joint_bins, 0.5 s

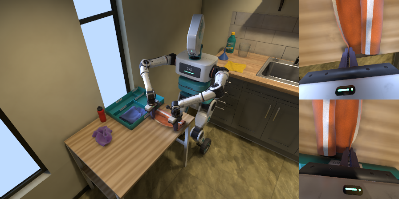R joints 100 19 -122 79 -71 66 -37, 508 -119 15, -5 0 -100, 100 -1 -5, 6. L joints 99 20 -120 81 107 -67 -36, 503 115 15, -5 -1 -100, -100 0 5, 5. Torso joints 330. Base. Camera 1356 675 1132, -56 -55 -62, -65 75 -7

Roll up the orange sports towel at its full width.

129 130 128 134 126 126 131 0 129 129 128 132 127 128 131 12 128 128 128 128
